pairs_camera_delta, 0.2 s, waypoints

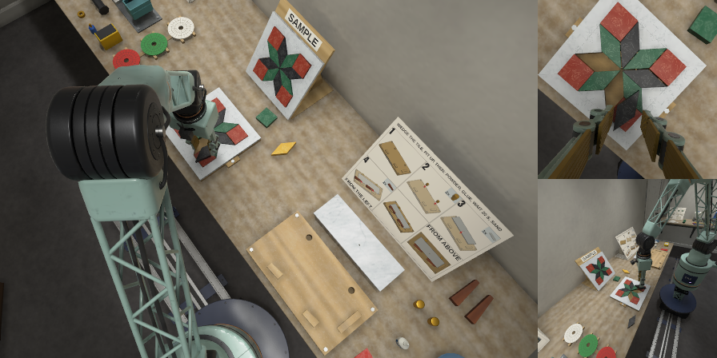R -207 -107 1285, 1 33 94, 95 30 -11, 50. Base. Camera 1272, -1 -33 -94

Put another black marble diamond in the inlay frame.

position x=+0 y=+0 z=+0 rotation rx=-0.1 ry=+0.1 rz=+0.1 | base forward=+0 left=+0 turn_left=+0.0
